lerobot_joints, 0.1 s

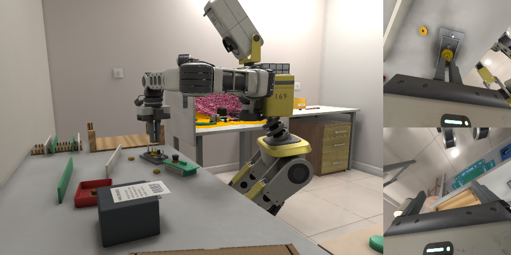R joints 100 52 -76 130 -71 103 -99, 309 -171 915, 0 0 -100, 0 100 0, 110. L joints 94 46 -92 110 -87 90 9, 417 175 820, 0 0 -100, -81 -58 0, 10. Torso joints 261. Base. Camera 284 1124 1022, 0 -99 -17, -100 1 -2
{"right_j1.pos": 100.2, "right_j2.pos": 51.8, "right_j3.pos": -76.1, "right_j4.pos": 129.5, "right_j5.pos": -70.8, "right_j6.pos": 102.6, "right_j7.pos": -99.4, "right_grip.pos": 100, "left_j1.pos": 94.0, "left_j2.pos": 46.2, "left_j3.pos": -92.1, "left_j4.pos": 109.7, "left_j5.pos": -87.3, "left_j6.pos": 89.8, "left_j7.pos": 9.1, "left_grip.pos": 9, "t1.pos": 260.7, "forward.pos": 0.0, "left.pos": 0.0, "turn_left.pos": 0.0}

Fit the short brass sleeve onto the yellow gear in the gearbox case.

{"right_j1.pos": 100.3, "right_j2.pos": 51.8, "right_j3.pos": -76.1, "right_j4.pos": 129.5, "right_j5.pos": -70.8, "right_j6.pos": 102.6, "right_j7.pos": -99.4, "right_grip.pos": 100, "left_j1.pos": 93.6, "left_j2.pos": 46.2, "left_j3.pos": -92.3, "left_j4.pos": 109.7, "left_j5.pos": -87.7, "left_j6.pos": 89.4, "left_j7.pos": 9.1, "left_grip.pos": 6, "t1.pos": 260.6, "forward.pos": 0.1, "left.pos": 0.0, "turn_left.pos": 0.0}
